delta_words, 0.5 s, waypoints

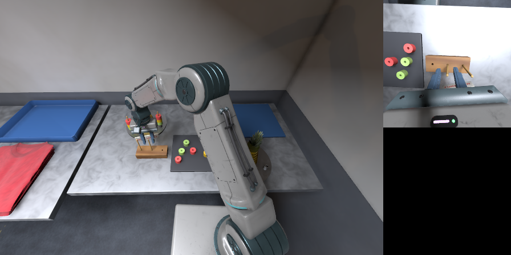R -208 597 446, 2 99 -14, -99 0 -14, 30. Base. Camera 716, 0 75 67, 100 0 0

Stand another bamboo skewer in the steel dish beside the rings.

R down 2 tipaway 0 close 30 B500500500
